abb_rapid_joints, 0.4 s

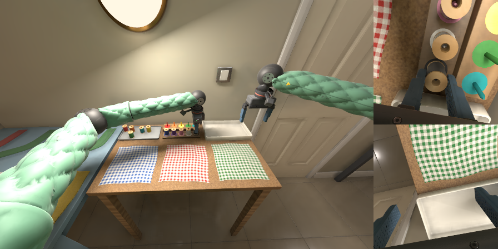R joints 96 67 -85 119 -83 98 -128, 656 -360 194, 0 0 -100, 0 100 0, 110. L joints 82 19 -85 93 83 -93 -17, 774 -90 51, 0 0 -100, 100 -1 0, 29. Torso joints 560. Base. Camera 151 -8 535, 81 -3 -58, -4 -100 0
T_ROB_R: MoveAbsJ [95.8,66.9,-85.2,118.7,-83.5,97.6,-127.6], vmax, fine, tool0;
T_ROB_R: g_MoveTo 110.0;
T_ROB_L: MoveAbsJ [82.3,18.8,-84.7,93.1,82.7,-92.9,-17.0], vmax, fine, tool0;
T_ROB_L: g_MoveTo 29.1;
Set_torso [560.0];
Set_base [0.0,0.0,0.0];

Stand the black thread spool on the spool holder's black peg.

T_ROB_L: MoveAbsJ [82.3,18.8,-84.7,93.1,82.7,-93.0,-17.0], vmax, fine, tool0;
T_ROB_L: g_MoveTo 41.1;
